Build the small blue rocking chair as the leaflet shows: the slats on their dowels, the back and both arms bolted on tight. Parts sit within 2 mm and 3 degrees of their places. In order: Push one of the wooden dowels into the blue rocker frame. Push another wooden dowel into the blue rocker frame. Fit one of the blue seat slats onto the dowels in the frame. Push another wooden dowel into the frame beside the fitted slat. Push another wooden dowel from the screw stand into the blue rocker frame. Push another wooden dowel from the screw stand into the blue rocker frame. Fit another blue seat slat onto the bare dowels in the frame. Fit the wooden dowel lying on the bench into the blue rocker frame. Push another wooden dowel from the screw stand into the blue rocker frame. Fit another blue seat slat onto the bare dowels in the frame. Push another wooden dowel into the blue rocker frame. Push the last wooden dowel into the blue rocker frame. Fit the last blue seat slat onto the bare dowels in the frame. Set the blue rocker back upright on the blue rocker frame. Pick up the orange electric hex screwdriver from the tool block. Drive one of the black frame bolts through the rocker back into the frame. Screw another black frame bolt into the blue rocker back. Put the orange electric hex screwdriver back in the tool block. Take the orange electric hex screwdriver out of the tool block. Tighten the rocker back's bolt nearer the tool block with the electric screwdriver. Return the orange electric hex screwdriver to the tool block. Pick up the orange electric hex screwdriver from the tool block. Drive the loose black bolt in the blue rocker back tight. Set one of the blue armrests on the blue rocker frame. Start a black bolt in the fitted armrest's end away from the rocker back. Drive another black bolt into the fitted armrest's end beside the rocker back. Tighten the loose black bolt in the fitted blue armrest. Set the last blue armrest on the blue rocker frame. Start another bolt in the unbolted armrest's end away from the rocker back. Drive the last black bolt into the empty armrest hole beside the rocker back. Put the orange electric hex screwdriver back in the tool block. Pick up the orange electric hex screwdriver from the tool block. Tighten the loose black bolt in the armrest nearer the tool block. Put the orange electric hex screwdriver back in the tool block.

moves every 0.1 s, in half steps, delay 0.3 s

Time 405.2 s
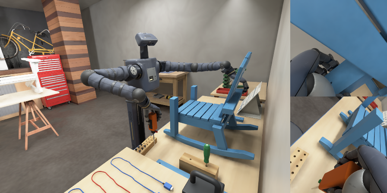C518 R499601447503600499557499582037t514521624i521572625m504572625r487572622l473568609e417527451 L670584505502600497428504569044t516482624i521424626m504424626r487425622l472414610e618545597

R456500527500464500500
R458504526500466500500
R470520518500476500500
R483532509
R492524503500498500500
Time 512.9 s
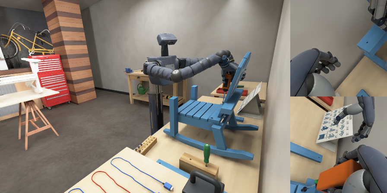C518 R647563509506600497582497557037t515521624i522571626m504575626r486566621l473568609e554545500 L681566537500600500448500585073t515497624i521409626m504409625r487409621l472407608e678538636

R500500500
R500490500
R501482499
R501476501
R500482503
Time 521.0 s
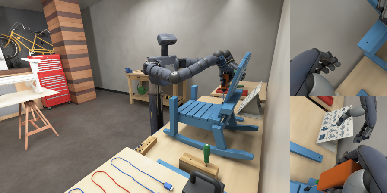C518 R644563510507600496582496557037t515521624i521571626m504574625r487565621l473568609e551548498 L681566537500600500448500585073t515497624i521409626m504409625r487409621l472407608e678538636

R501506499
R501506501
R499506501
R496506501
hold
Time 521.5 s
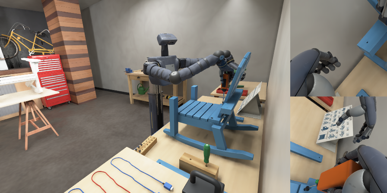C518 R644563510507600496582496557037t515521624i521571626m504574625r487565621l473568609e551548498 L681566537500600500448500585073t515497624i521409626m504409625r487409621l472407608e678538636

R497506497
R499506496
R499506496
R501506496
hold
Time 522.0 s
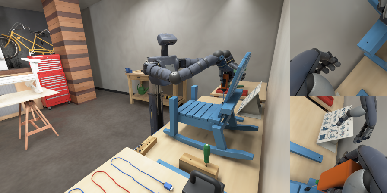C518 R644563510507600496582496557037t515521624i521571626m504574625r487565621l473568609e551548498 L681566537500600500448500585073t515497624i521409626m504409625r487409621l472407608e678538636

R501506499
R499506501
hold
R500506500
Re497494497
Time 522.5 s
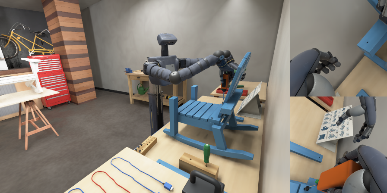C518 R644563510507600496582496557037t515521624i521571626m504574625r487565621l473568609e551548498 L681566537500600500448500585073t515497624i521409626m504409625r487409621l472407608e678538636

Rm501486496r500499500
hold
hold
R499496499
R499486499
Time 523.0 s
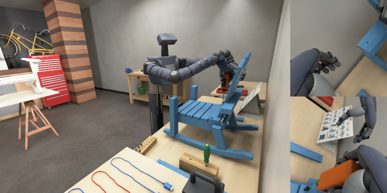C518 R644563510507600496582496557037t515521624i521571626m504574625r486565621l473568609e550547498 L681566537500600500448500585073t515497624i521409626m504409625r487409621l472407608e678538636

R500480500
R499476501
hold
R499492501
hold
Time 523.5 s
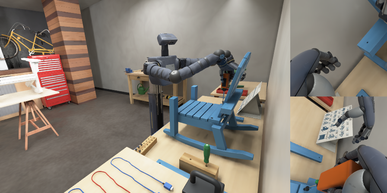C518 R644561510507600496582497557037t514521624i521571626m504574625r486565621l473568609e551545498 L681566537500600500448500585073t515497624i521409626m504409625r487409621l472407608e678538636

hold
hold
R503504500
R506510500
R506512500
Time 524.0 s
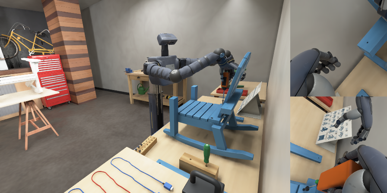C518 R644560510507600496582497557037t514521624i521571626m504574625r486565621l473568609e551545498 L681566537500600500448500585073t515497624i521409626m504409625r487409621l472407608e678538636

R503506500
hold
hold
R501500499t502530491r500499500
R503500497
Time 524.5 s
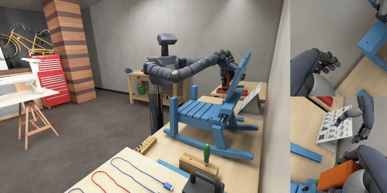C518 R645562509507600496582497557037t514521624i521571626m504575625r486565621l473568609e552545498 L681566537500600500448500585073t515497624i521409626m504409625r487409621l472407608e678538636

R503500497
Rr500501500
hold
hold
R501500499t503530491r500499499
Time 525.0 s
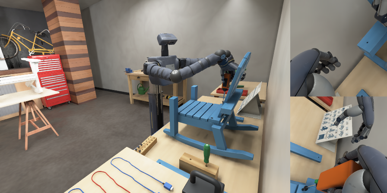C518 R646562509506600496582497557037t514521624i521571626m504575625r486566622l473568609e552545499 L681566537500600500448500585073t515497624i521409626m504409625r487409621l472407608e678538636

R504502496
R506504497
R504506499
R501508499
R500512500
